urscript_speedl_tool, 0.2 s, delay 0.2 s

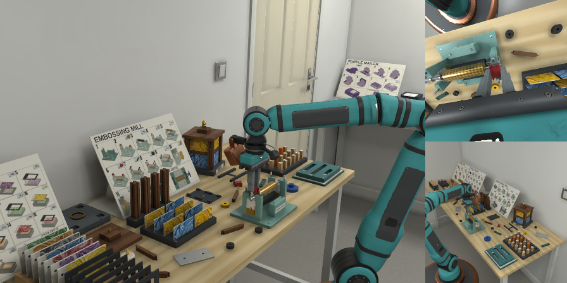R 147 628 1449, 1 100 0, -59 0 -81, 20. Base. Camera 756, 1 31 95, 100 -2 0

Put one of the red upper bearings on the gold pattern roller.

speedl(in_tool([-0.002, -0.003, 0.010, 0.00, 0.00, 0.00]), a=5)
rq_move(255)
set_base([0.000, 0.000, 0.00])
